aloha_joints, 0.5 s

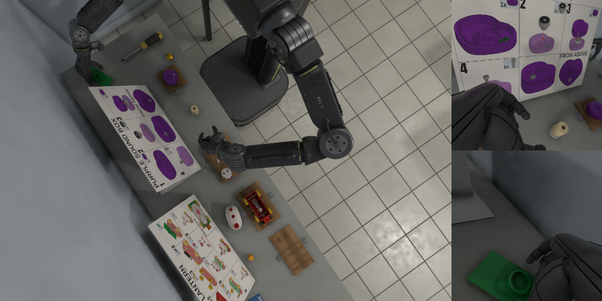R joints 43 24 -37 42 75 -48 -34, 626 -229 784, -11 22 -97, 90 43 0, 44, tips 13 1 104, 13 77 105, 5 37 63, -9 34 55, -18 33 50. L joints 3 75 -26 113 103 -46 28, 383 244 927, -38 -69 -61, -90 13 41, 23, tips 13 -15 104, 13 -65 105, 5 -36 62, -8 -34 55, -18 -33 50. Torso joints 782. Base. Camera 430 413 2058, -5 -7 -100, -82 57 1
[0.053, 1.308, -0.458, 1.972, 1.793, -0.805, 0.493, 0.29, 0.013, -0.015, 0.104, 0.013, -0.065, 0.105, 0.005, -0.036, 0.062, -0.008, -0.034, 0.055, -0.018, -0.033, 0.050, 0.752, 0.416, -0.639, 0.725, 1.307, -0.842, -0.589, 0.54, 0.013, 0.001, 0.104, 0.013, 0.077, 0.105, 0.005, 0.037, 0.063, -0.009, 0.034, 0.055, -0.018, 0.033, 0.050, 0.782, 0.000, 0.000, 0.000]

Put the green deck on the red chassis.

[0.053, 1.308, -0.458, 1.971, 1.794, -0.805, 0.493, 0.29, 0.013, -0.015, 0.104, 0.013, -0.065, 0.105, 0.005, -0.036, 0.062, -0.008, -0.034, 0.055, -0.017, -0.033, 0.050, 0.751, 0.393, -0.634, 0.678, 1.314, -0.822, -0.627, 0.54, 0.013, 0.001, 0.104, 0.013, 0.078, 0.105, 0.005, 0.036, 0.063, -0.009, 0.034, 0.055, -0.018, 0.033, 0.050, 0.782, 0.000, 0.000, 0.000]
